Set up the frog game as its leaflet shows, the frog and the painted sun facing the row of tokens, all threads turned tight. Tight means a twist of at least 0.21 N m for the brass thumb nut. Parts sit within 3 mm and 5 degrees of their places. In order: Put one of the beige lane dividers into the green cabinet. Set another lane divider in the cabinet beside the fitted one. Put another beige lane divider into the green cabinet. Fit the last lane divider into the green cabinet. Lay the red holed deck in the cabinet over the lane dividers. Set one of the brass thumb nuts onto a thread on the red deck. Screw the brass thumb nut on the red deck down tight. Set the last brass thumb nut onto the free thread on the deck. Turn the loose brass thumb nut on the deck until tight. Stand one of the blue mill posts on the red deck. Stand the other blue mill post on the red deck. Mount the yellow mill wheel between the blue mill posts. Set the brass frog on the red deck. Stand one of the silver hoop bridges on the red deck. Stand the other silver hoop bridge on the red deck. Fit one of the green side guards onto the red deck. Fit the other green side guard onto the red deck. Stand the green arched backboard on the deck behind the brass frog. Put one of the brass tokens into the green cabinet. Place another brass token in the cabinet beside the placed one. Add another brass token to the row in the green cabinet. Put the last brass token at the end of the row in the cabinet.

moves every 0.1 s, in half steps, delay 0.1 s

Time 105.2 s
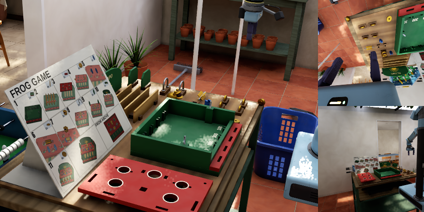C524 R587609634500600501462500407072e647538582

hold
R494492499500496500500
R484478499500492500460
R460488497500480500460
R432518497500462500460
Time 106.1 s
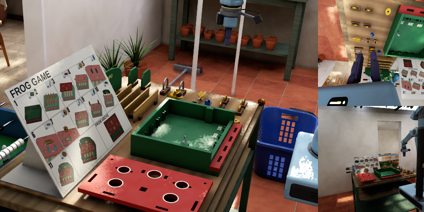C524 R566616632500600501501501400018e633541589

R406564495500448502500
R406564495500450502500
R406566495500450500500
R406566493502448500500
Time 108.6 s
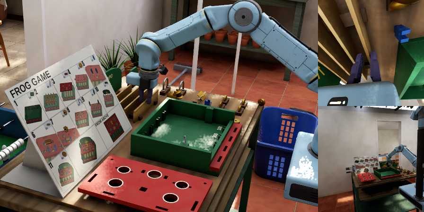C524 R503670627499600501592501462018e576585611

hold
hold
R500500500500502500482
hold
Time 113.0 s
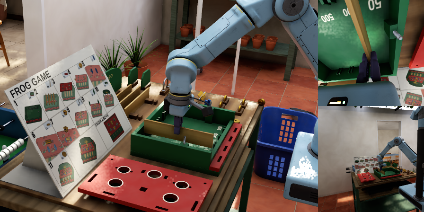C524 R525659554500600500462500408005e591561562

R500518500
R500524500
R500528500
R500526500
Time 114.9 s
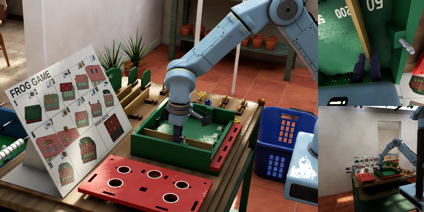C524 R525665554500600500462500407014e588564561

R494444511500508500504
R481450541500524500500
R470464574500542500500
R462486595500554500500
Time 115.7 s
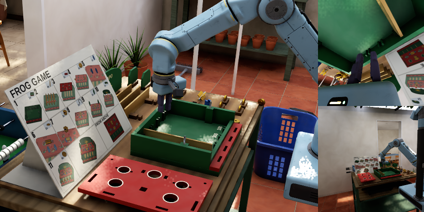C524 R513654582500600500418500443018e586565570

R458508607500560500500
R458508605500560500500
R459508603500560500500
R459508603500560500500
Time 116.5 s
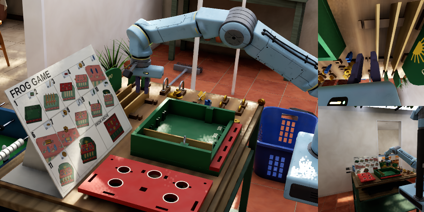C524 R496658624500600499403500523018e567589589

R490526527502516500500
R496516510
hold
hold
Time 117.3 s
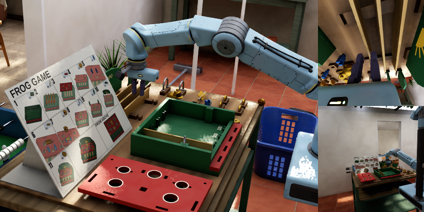C524 R492663632500600500408500538018e564598595

R503528494
R500526498
R502524500
R502518498
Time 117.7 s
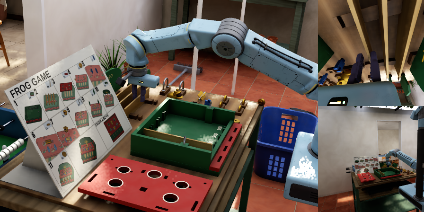C524 R493669631500600500408500538018e563598594

R502508498
hold
hold
R500500500500500500482
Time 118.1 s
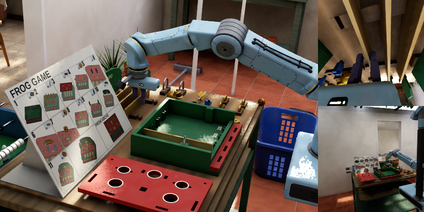C524 R493671631500600500408500538018e563599594

hold
hold
hold
hold
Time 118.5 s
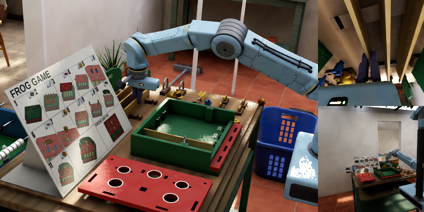C524 R493671631500600500408500538006e563599594

hold
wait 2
R500490500
R500478500
R500468500
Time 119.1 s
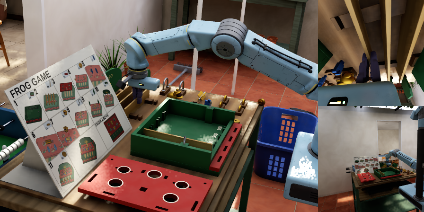C524 R493670631500600500408500538005e563599594

R500462498
R505450493500496500500
R511438482500486500500
R526440456500468500500
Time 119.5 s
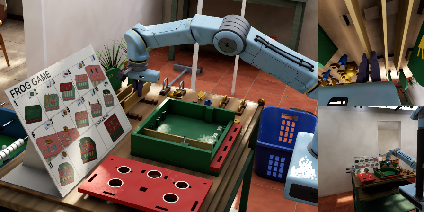C524 R494662630500600500407500537005e565595593

R542452428500450500500
R553466411500440500500
R556478408500436500500
R554486406500436498500
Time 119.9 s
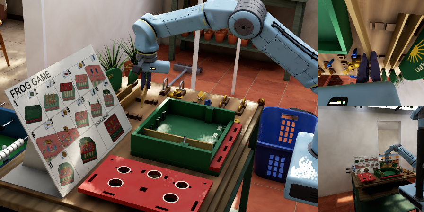C524 R502651617499600500400499505005e574578584

R554486408500436498500
R554484408500436500500
R554484408500436500500
R554486408500436498500
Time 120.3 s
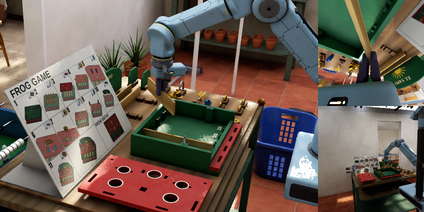C524 R514648596499600500410499457005e586564576

R553488409500438498500
R554492408500436500500
R551500413500440500500
R539528435500454498500
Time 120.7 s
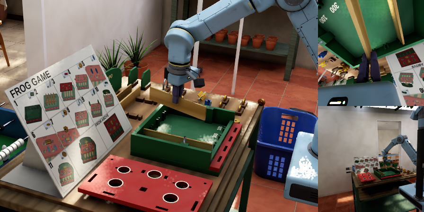C524 R526646576499600500440500420005e598555571

R525550461500472498500
R509554481498488500500
R503544494e481514491
R500524502
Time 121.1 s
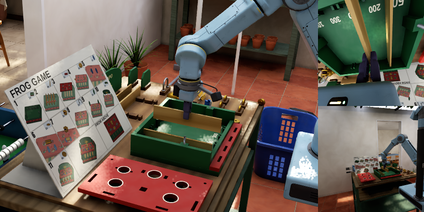C524 R532654566500600500462500408005e598555568

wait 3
R500500500
hold
hold
R493506503
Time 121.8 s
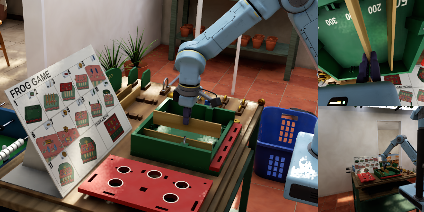C524 R532657566499600500461500408005e597556567

R487512504
R489512504500498500500
R496510501
R500512500
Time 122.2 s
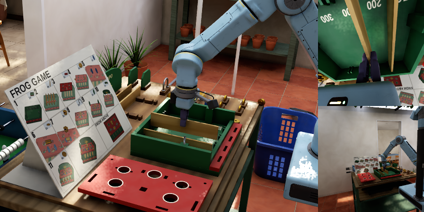C524 R530659567500600500462500408005e595558567

R500518500
R502524500
R500528500
R500526500
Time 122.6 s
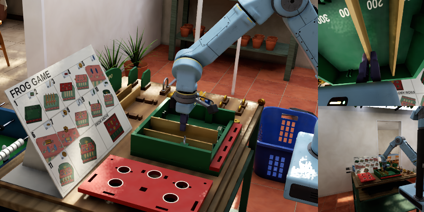C524 R530664567500600500462500407005e593559567

R500520500
R500512500
hold
hold
hold
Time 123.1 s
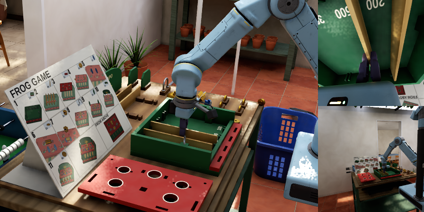C524 R530667567499600500462500407005e590561567

hold
R500504500500500500510
R500504500500500500508
hold
hold
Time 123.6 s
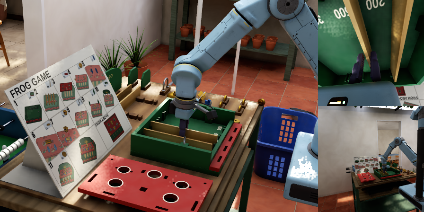C524 R530668567500600500462500407014e590561567

hold
hold
R498484498
R498468498
R498452500500502500500
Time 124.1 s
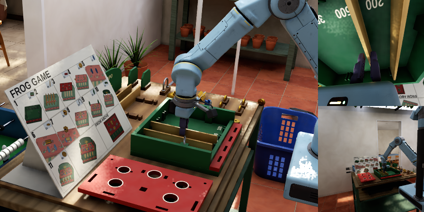C524 R530665567499600500462500407014e591561567

R492446509500506500504
R476450535500524500500
R457464564500542500500
R446484582500554500500
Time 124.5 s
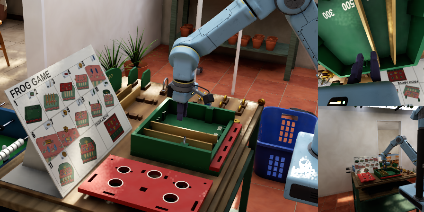C524 R528656570499600500455500411018e595558568

R441500590500558500500
R438506591500560500500
R438508591500560500500
R440508592500560500500
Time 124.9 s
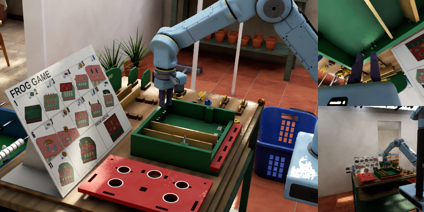C524 R513654591500600500418500442018e586565573

R440508593500562500500
R438508593500562502500
R438508591500560502500
R443508586500556500500
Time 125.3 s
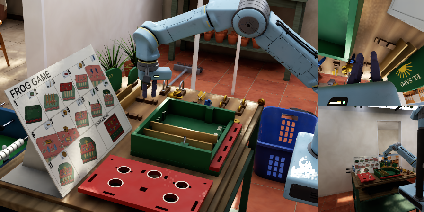C524 R502655608500600500402500480018e574578581

R446508582500554500500
R454510569500544502500
R462512557502536502500
R466514549502532500500
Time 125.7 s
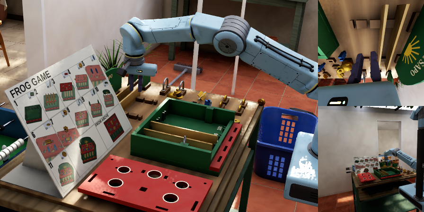C524 R490657626500600500402500519018e564596593

R473520538500524500500
R484528526500514502500
R492520511500508502500
hold
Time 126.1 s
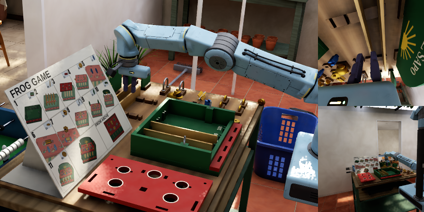C524 R485662634499600500407499538018e560612603

hold
hold
hold
R500502500
R502512498
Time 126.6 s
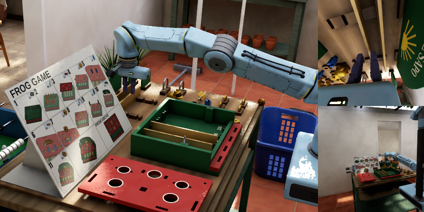C524 R484663634499600500408499538018e560614603

R502524498
R502528498
R502528500
R502524500502500500500
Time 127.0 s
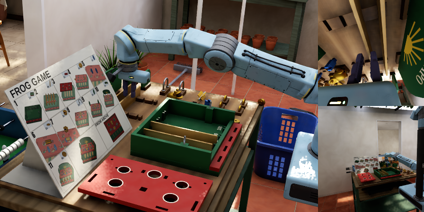C524 R485667634499600500408499538018e560613602

R502518500
R502510498
hold
hold
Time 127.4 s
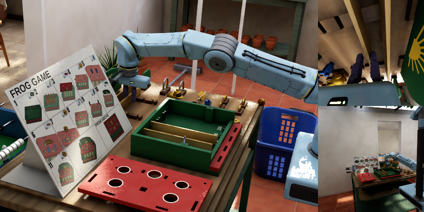C524 R485671634499600501408499538018e560612601

hold
R500500500500500500482
hold
hold
hold
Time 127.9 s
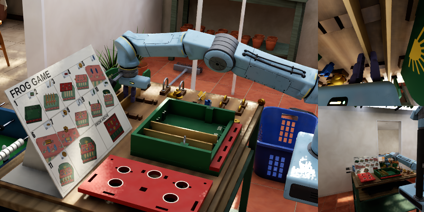C524 R485671634499600501408499538015e560612600

hold
hold
hold
hold
R500488500
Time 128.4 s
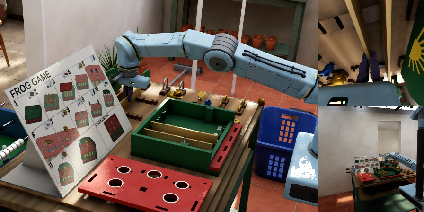C524 R485671634499600501408499538005e560612600

R500476500
R500468500
R500464500
R505450495500494500500
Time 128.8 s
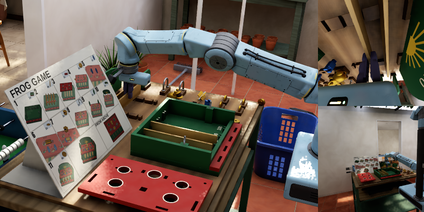C524 R485668634499600501408499538005e560611601

R512440486500488500500
R525448474500478500500
R537464461500470500500
R542470454500466500500
